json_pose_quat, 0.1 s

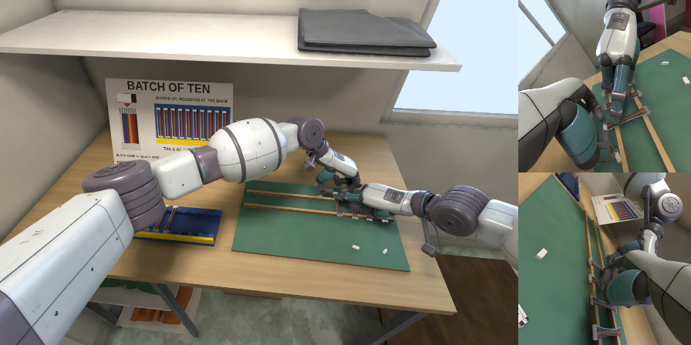R 653 -318 20, 45 -1 -89, 50 83 24, 0, tips 44 96 117, 40 136 150, 8 49 80. L 711 -245 17, -6 -5 -100, -3 100 -5, 10, tips 25 -37 134, 26 -79 136, 9 -54 92. Base. Head 0 46. Camera 199 0 631, 70 0 -71, 0 -100 0
{"right": {"position": [0.653, -0.318, 0.020], "rotation": [0.224, 0.284, 0.930, 0.061], "gripper": 0.000, "thumb": [0.044, 0.096, 0.117], "index": [0.040, 0.136, 0.150], "middle": [0.008, 0.049, 0.080]}, "left": {"position": [0.711, -0.245, 0.017], "rotation": [0.032, 0.013, -0.999, 0.024], "gripper": 0.010, "thumb": [0.025, -0.037, 0.134], "index": [0.026, -0.079, 0.136], "middle": [0.009, -0.054, 0.092]}, "base": [0.000, 0.000, 0.000], "head": [-0.001, 0.798]}

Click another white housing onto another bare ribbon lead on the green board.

{"right": {"position": [0.654, -0.320, 0.005], "rotation": [0.217, 0.280, 0.935, 0.028], "thumb": [0.045, 0.096, 0.118], "index": [0.043, 0.127, 0.153]}, "left": {"position": [0.724, -0.246, 0.014], "rotation": [0.057, 0.071, -0.995, 0.034], "middle": [0.009, -0.054, 0.093]}}
